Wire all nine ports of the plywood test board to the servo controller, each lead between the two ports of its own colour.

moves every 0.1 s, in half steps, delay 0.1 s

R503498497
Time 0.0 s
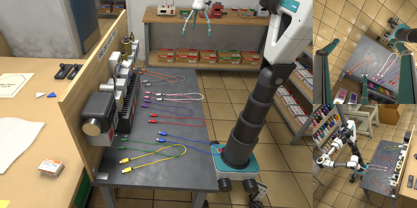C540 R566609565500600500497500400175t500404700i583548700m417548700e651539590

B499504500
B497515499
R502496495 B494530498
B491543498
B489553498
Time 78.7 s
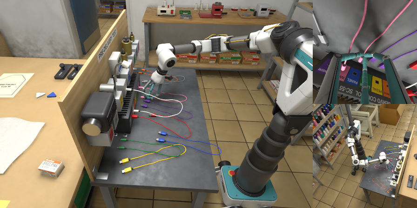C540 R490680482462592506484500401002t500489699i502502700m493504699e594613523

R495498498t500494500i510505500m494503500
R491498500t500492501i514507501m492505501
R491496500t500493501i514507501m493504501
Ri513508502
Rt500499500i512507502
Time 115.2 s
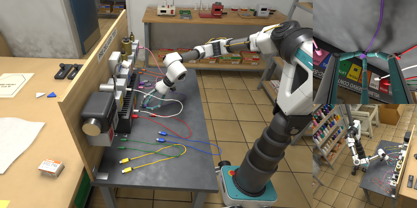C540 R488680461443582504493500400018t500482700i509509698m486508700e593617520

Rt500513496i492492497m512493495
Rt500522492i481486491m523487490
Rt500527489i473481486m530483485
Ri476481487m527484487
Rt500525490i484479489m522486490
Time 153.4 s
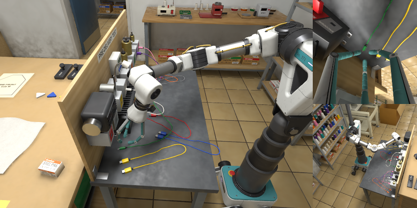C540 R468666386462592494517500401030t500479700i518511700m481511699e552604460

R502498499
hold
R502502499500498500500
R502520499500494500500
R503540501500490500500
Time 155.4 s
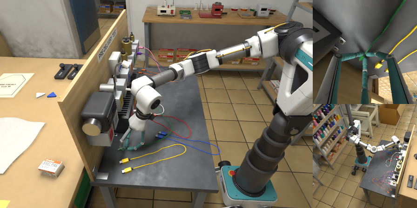C540 R468680386462592490524499403010t500489700i508506698m489507700e555611461

Rt500500499i498498501m500500499
Ri498497501m499500500
Rt500504499i499498500m504497499
Rt500509498i495496497m509494497
Rt500510498i494495497m510494497
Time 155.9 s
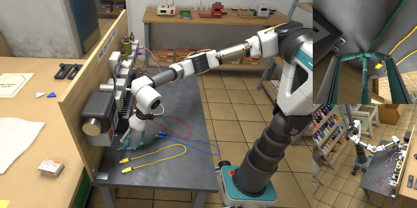C540 R468680386462592490524499403006t500490699i505504699m490506700e555611461

Rt500509497i493495496m510493496
Rt500510497i492494496m509492496
Rt500511496i491493495m510491495
Rt500507498i495495498m504494498
hold
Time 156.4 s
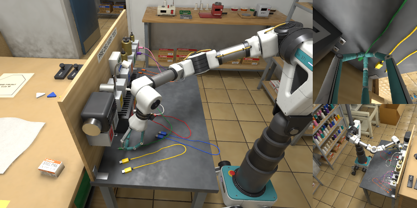C540 R468680387462592490524500403002t500492699i505505698m496506698e555611461

R502496499
R503478501i494495497
R508456503
R529440511499500498500t500508498
R556438521500502496500m505495498
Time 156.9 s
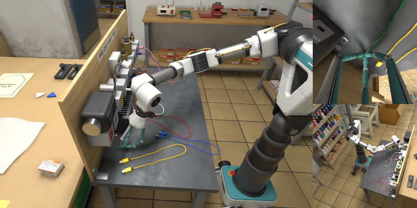C540 R469676387462592491523500403001t500492699i505505699m495505698e554610462

R582442535
R599444545501504493500i494494497
R610446549501504493500
R613448550500506491500
R614448549500506491500
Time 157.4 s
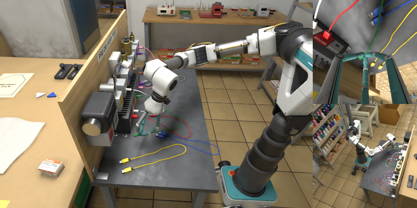C540 R488663396465593491521499402001t500493700i504505699m495505698e557608477

R614448549500506491500
R613448550502504490500
R610448554502504490500
R603450563502504490500
R596454577500506491500
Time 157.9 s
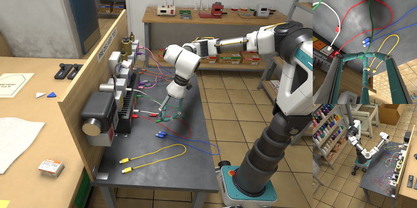C540 R513652408470595493517498402001t500493700i504505699m495505698e563606493

R580460593500506491500e552478591
R562466608500506491500e563474596
R540472618502504490500e572472597
R526480625502504490500e582476594
R514484628500504491500e587472590
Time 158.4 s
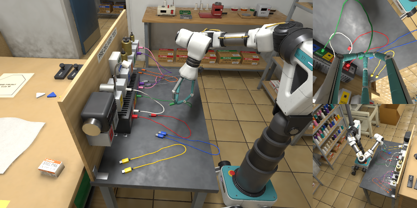C540 R528645432475597494513497401001t500493700i504505699m495505698e575601513

R510486629500506491500
R506486629500506491500
R503484628501506493500
R491482627501504493500
R480480625502504495500
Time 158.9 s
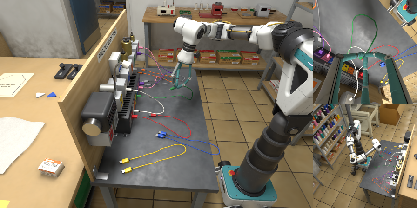C540 R530642461482598495509496400001t500493700i504505699m495505698e594595531

R464478619503504501500
R451476614503502512500
R437472603502500519500t500508497
R425472596502500523500
R416470591502500523500
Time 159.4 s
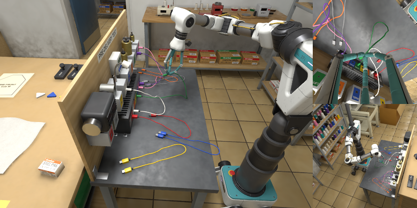C540 R519637487476597496508497400001t500493699i504505699m495505698e607589538

R412472588504500523500
R411472584504500523500
R414474576504502523500
R425484558502502519500
R441494535502500514500
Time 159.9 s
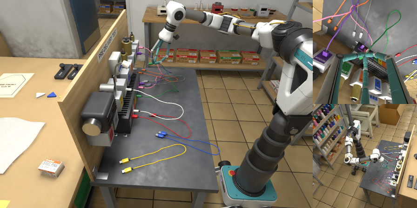C540 R498632507461592497508500400001t500493699i505505699m495505698e608588539

R465498516502500510500
hold
hold
hold
hold
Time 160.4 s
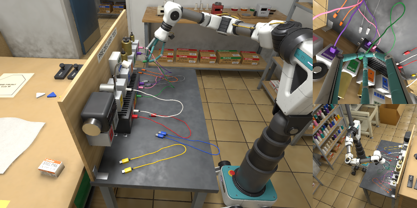C540 R492631511456590498508501400001t500493699i505505699m495505698e606589538

R501498497
hold
R503498497498500501500
hold
hold
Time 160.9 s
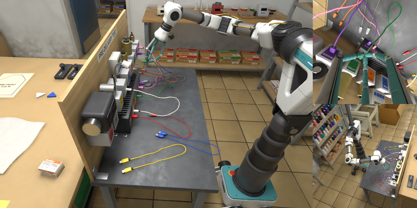C540 R492632510456590497507501400001t500493699i505505699m495505698e606589538

hold
R501496497
hold
hold
hold
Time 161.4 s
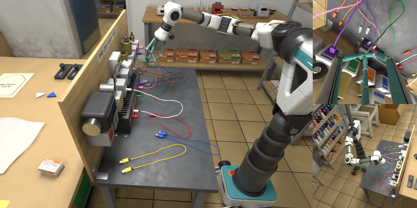C540 R491632510456590497507500400001t500493699i505505699m495505698e606589538

hold
hold
hold
hold
hold
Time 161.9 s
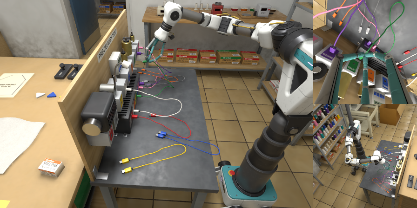C540 R491632510456590497507500400001t500493699i505505699m495505698e606589538

hold
hold
hold
hold
hold
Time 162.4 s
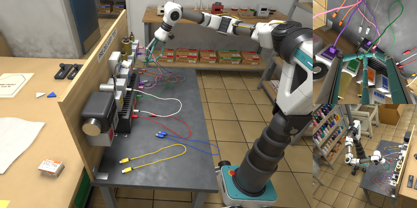C540 R491632510456590497508500400001t500493699i505505699m495505698e606589538

hold
hold
R488496499501504506500
R475494498499510512500
R468494497498512514500
R466496498499510513500
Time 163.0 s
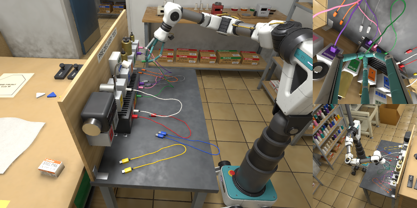C540 R489631511453588498505500400001t500493699i505505699m495505698e606589538

R469496499500506509500e489500494
R471496500
R473496499
R477498497
R486498498
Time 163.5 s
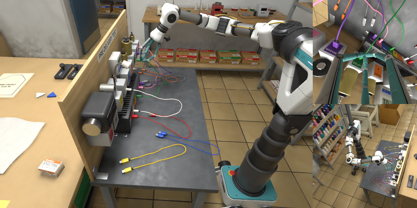C540 R482631511448585499500500400001t500493699i505505699m495505698e603590536

hold
hold
hold
R489496500
R484496503
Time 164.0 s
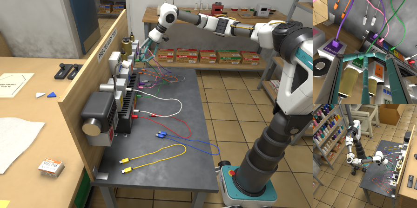C540 R480631511448585500500500400001t500493699i506505699m497506698e601590535

R479496503
R476496500
Rt500508497i487493495m502494499
Rt500507498i488494496m499496500
R488498497i488494496
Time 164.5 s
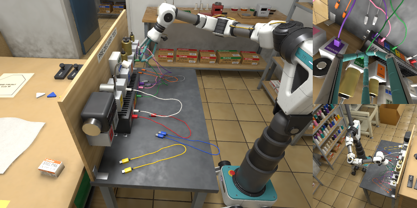C540 R478630512448586500500500400002t500493699i510505700m502504696e599590534

R497500497501500502500
hold
hold
hold
R505494498
R512490497
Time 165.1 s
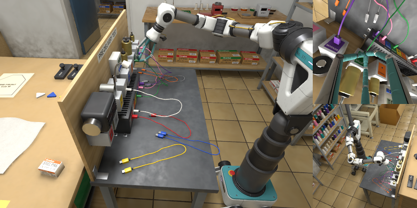C540 R477630512447585500500500400000t500494699i509505700m500503697e598590534

R514488496t500501499i494496497m496499501
Rt500492500i504502499m489503502
Rt500486500i510506500m485506502
Rt500487501i511507501m488506502
hold
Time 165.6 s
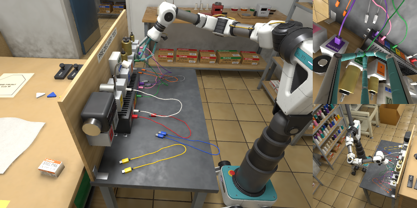C540 R478629512447585500500500400014t500486699i511506699m489506699e600590535

hold
hold
hold
R510498498
R518496496
R524496496
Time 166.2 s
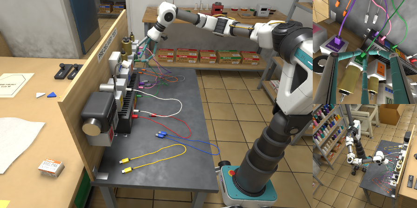C540 R478629512447585500500500400028t500479699i518510699m483510700e600590535

R524496496
R518496496
hold
hold
R503498497
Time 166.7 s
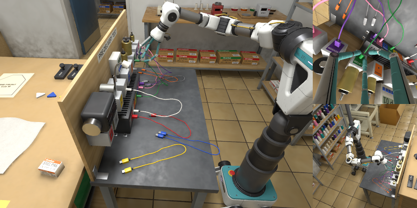C540 R482629511447585500500500400028t500479699i518510699m483510700e603589537

hold
R501498497t500499500m499501500
R492504497499500503500
R480510496500500504500
R476516495501500506500
R476516495501500508500
R483508497
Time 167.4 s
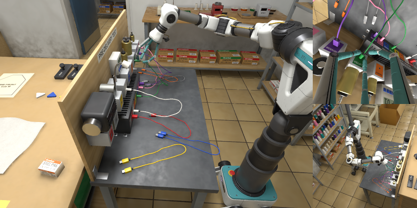C540 R479631511446584499500500400030t500478699i518510699m482511700e602590536

hold
hold
Rt500503500i498499500m503498500
Rt500505500i496498500m505497500
Rt500505500i496498500m505497500
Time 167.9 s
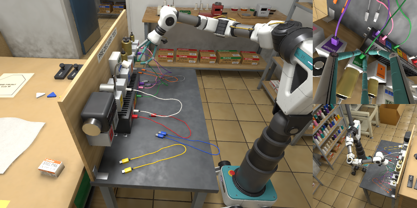C540 R477632511443582500500500400028t500479699i518510699m482510700e602591535

Rt500505500i496498500m505497500
Rt500505500i496498500m505497500
R503498497t500501500i496498500m505497500
Rt500499500i496498500m505497500
Ri496498500m501499499
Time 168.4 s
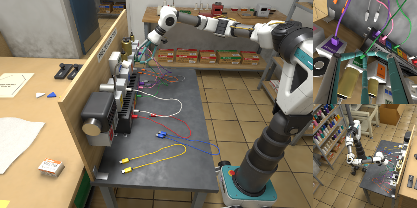C540 R477632511443582500500500400013t500486700i511507699m490506700e602591535

Ri496497500
Ri496497500
Rt500512496i488493495m515491494
Rt500523491i475486487m528484487
Rt500531486i465479478m535479480
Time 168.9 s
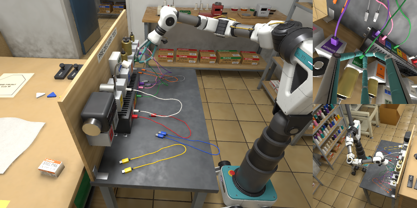C540 R477632511443582500500500400006t500486699i506504699m495505698e602591535

Rt500523491i474484486m522483488
Rt500520493i476485487m519483489
Ri477484487m514482491
Rm514481491
Rt500522492i475483486m516480490
Rt500526489i470480482m521477486
R500496496501506502500t500529487i467478479m523475484
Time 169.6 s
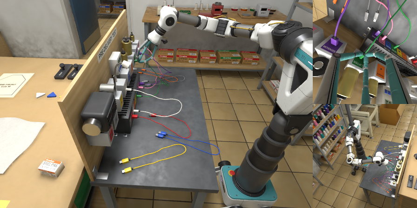C540 R477632511443582500500500400004t500487699i505504699m500505697e602591535

R499496494499512503500m523474484
Rm522474484
R500496496501506502500t501528488m522473484
hold
Rt501529488m520473484
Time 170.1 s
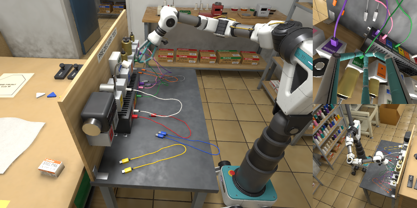C540 R477632510443582503495500400003t500486698i506503698m500504697e602592535

hold
Rt501532486i466478478m522471483
R493496499500500500500t501533485i464477476m523470481
R485498500t501533485
R478498499t501533485
R473498499t501533486i463477476m522469482
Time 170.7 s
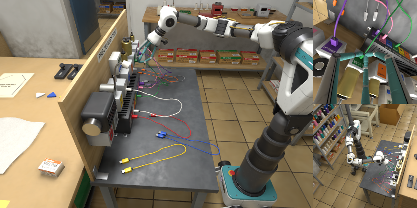C540 R476632510443582503495500400004t500486698i506502698m501504697e601592535

R474498501i461479476m532477478
hold
hold
R481500497
hold
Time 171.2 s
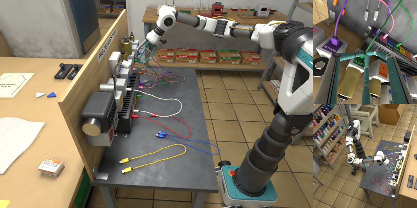C540 R475632511444583503494500400008t500487698i511503699m505505695e599592534

hold
R485498496
R489494494
R500496489
R510498484
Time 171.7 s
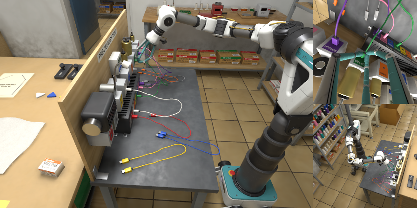C540 R475632511444583503494500400008t500487698i511503699m506504695e598592533

R510498484
hold
R505498487m527477480
Rt500532486
hold
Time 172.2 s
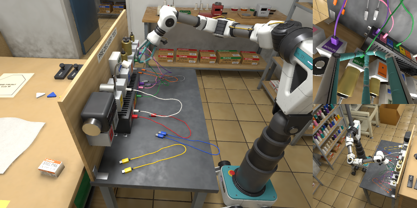C540 R476632510442582504494500400008t500487698i511502699m505504695e600592535

hold
hold
hold
R503496497500500500500
hold
hold
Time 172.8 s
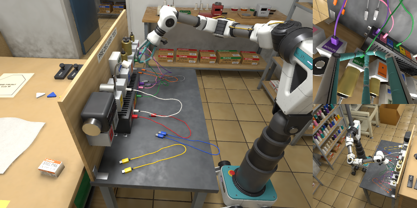C540 R476632510442582504494500400008t500487697i511502699m506504695e600592535

hold
R503496497500500500500
hold
hold
hold
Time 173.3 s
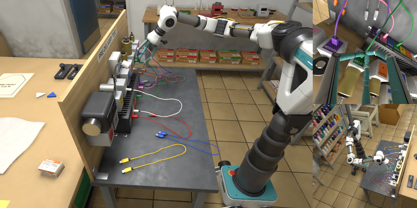C540 R476632510442582504493500400008t500488697i511502699m506505695e600592535

Rt500531487m527478481
Rt500524491i465484482m519483487
Rt500510497i485496493m499495498
Rt500498502i500505500m484504504
Rt500496502i503506500m482505504
Rt500496502m484503504
R504496498
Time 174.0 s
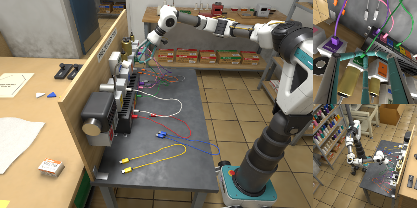C540 R476631510442582504493500400016t500484699i512507699m490508699e600591535

R516484497500498500500m498499500
R533470496499498498500t500499500i502501500m498501500
R555458495
R572454494498500496500
R591462483499502494500
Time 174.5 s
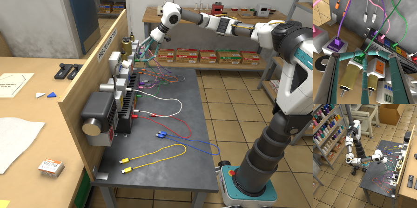C540 R482627510443582503494500400024t500482700i516509699m484509699e604590537

R605476470499504492500
R601496441498506490500
R583514416498506490500
R560528394500504489500
R538538384500504489500
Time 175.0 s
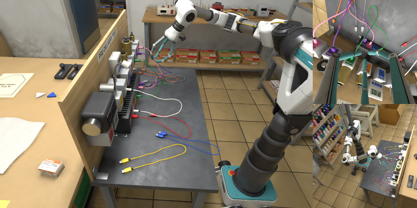C540 R503625499448585504491499400024t500482700i516509699m484509699e614586541

R527542380499504487500
R523542380497506488500
R520542379498506490500e429532460
R520544379498506490500
R518544380498504490500
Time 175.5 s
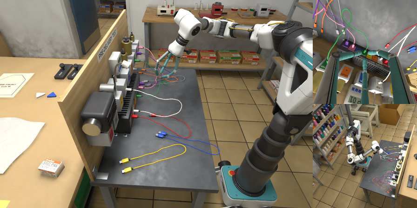C540 R509635473455589505486499401024t500482700i516509699m484509699e600593534

R518544380498504490500
R520544379500504489500
R520542379500506489500
R519542377498506490500
R520544379498506490500
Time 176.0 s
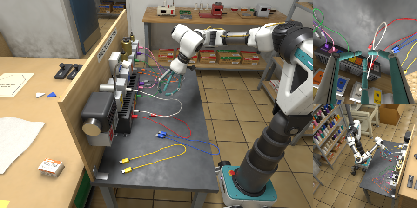C540 R513646446463593506483499402024t500482700i516509699m484509699e582601519

R520544379499504492500e442534416
R520544379499504492500e447532412
R518544380499506492500e452532408
R519544382498506490500
R519546386498504490500
